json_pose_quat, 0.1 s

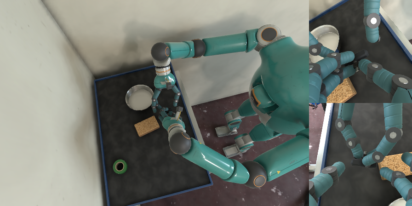R 598 -48 135, 5 62 -78, 99 6 11, 66, tips 0 -32 148, 12 66 147, -12 37 148. L 601 -14 117, -4 -74 -67, -86 37 -35, 4, tips 0 6 145, 12 -17 147, -12 -14 147. Camera 675 286 888, -2 -43 -90, -97 23 -8
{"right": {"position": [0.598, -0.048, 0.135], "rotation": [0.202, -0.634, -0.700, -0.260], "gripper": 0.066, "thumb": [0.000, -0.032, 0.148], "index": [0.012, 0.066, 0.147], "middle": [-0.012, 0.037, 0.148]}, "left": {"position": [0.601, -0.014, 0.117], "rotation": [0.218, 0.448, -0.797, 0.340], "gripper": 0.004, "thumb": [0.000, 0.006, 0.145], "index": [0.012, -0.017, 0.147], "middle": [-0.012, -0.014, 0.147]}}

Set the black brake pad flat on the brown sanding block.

{"right": {"position": [0.601, -0.057, 0.147], "rotation": [0.192, -0.674, -0.658, -0.278], "gripper": 0.104, "thumb": [0.000, -0.060, 0.145], "index": [0.012, 0.074, 0.147], "middle": [-0.012, 0.059, 0.146]}, "left": {"position": [0.608, -0.007, 0.123], "rotation": [0.212, 0.460, -0.793, 0.340], "gripper": 0.000, "thumb": [0.000, 0.000, 0.142], "middle": [-0.012, -0.007, 0.145]}}
